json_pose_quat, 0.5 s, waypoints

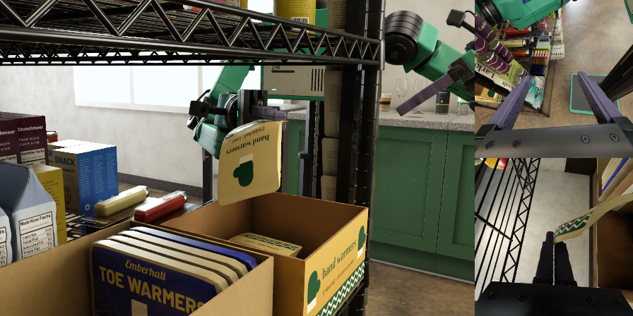R 588 169 228, 68 73 3, 5 1 -100, 2. L 266 263 231, 16 -77 -62, -98 -17 -4, 80. Camera 1105 438 291, -83 -53 -19, -54 84 1
{"right": {"position": [0.588, 0.169, 0.228], "rotation": [0.666, -0.651, 0.244, -0.272], "gripper": 0.002}, "left": {"position": [0.266, 0.263, 0.231], "rotation": [0.267, 0.683, -0.584, 0.347], "gripper": 0.080}}

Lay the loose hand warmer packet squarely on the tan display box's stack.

{"right": {"position": [0.588, 0.170, 0.137], "rotation": [0.572, -0.706, 0.407, -0.094], "gripper": 0.003}, "left": {"position": [0.267, 0.263, 0.231], "rotation": [0.267, 0.683, -0.585, 0.347]}}
